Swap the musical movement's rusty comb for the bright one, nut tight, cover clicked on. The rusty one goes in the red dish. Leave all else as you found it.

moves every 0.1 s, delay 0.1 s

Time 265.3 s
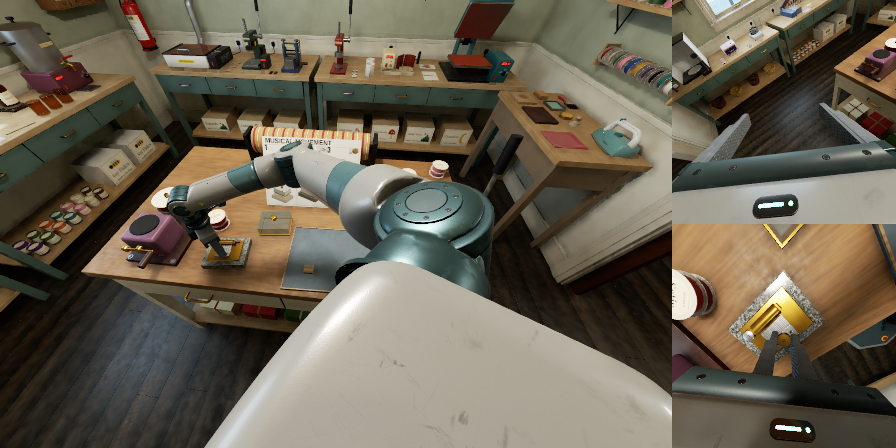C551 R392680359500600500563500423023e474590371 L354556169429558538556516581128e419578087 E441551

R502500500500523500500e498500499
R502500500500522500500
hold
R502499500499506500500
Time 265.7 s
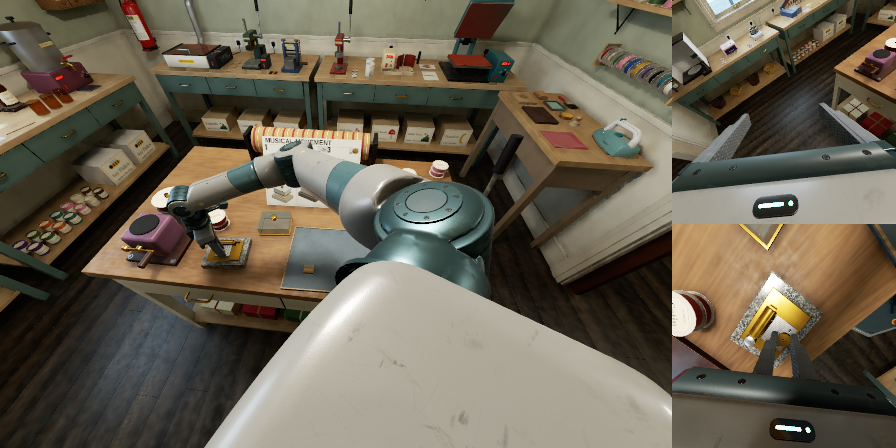C551 R392680359500600500548500412023e474590371 L354556169429559538556516581128e419578087 E441551

hold
hold
hold
R502499500500501500517
hold
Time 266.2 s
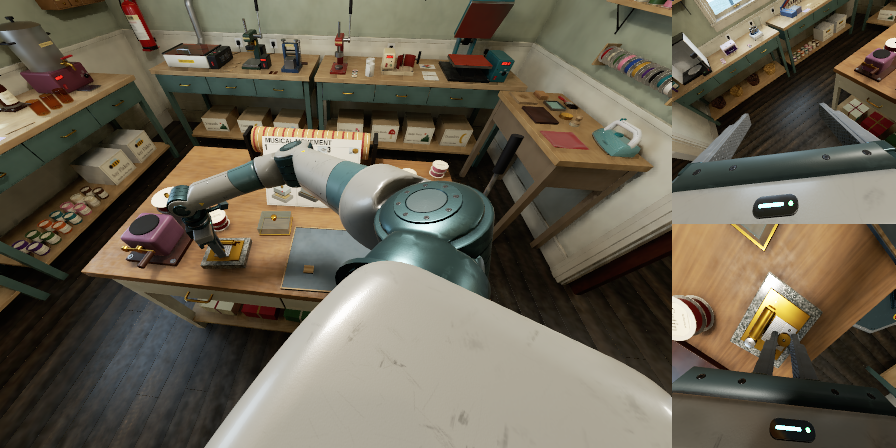C551 R392680359500600500546500411023e474590371 L354556169429558538556516581128e419578087 E441551

hold
R501499501500501500500
R501494501
R501485501
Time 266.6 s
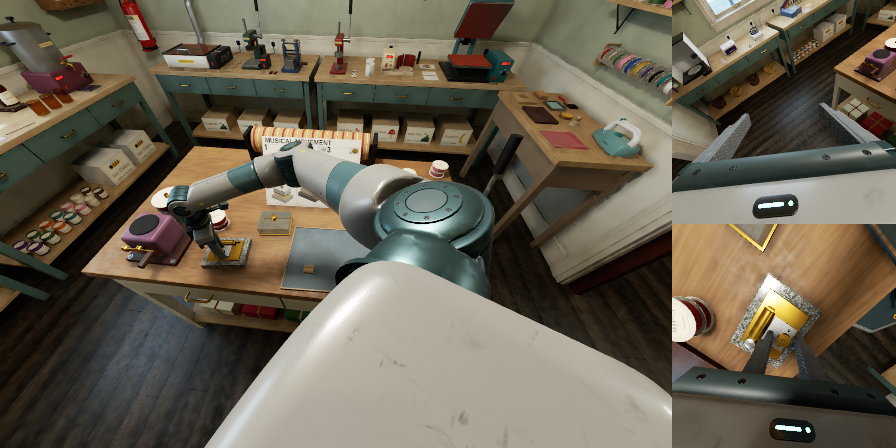C551 R392680359500600500545500411040e474590371 L354556169429558538556516581128e418578087 E441551

R504478504501496501500
R511477511503488502500
R520481520506478503500
R528487528509469503500
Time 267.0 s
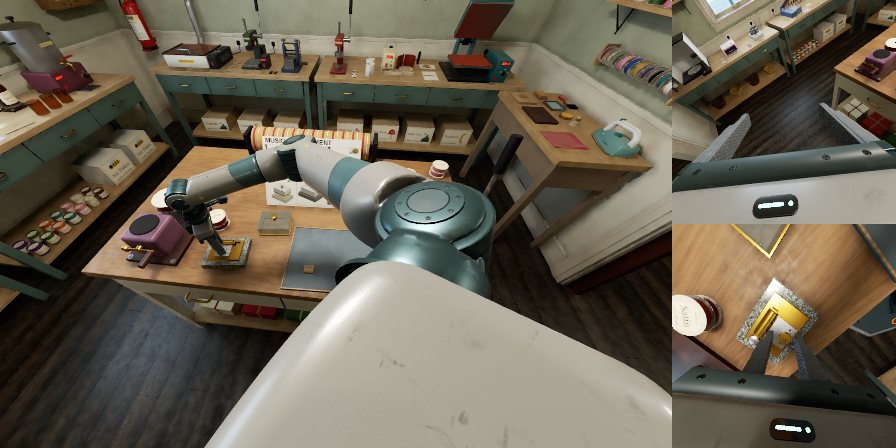C551 R394674361498600502551503414040e476587373 L354556169429559538556515581128e419578087 E441551

R535492535511461503530
R540494541514454502500
R543494545517450501500
R545493546519448500500e555478522
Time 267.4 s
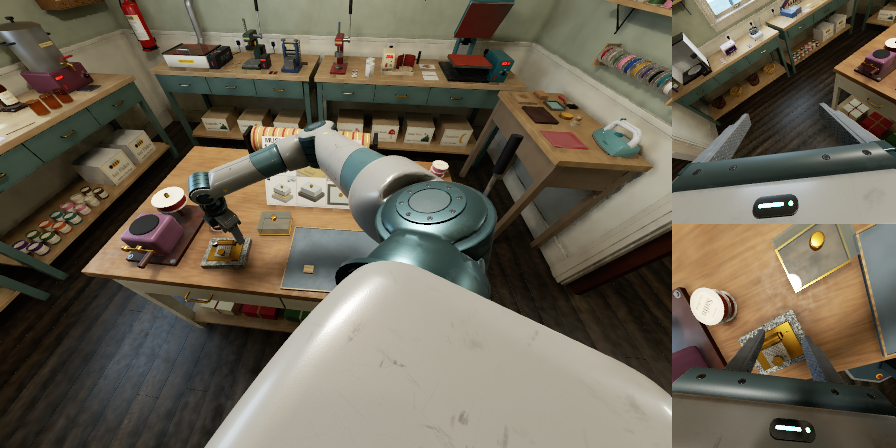C551 R403671371492599512580513441070e489582381 L354556169429558538556516581128e418578087 E441551

R546493546520448498500
R545492545521450495500
R542493543522454494500
R538493539521459493500
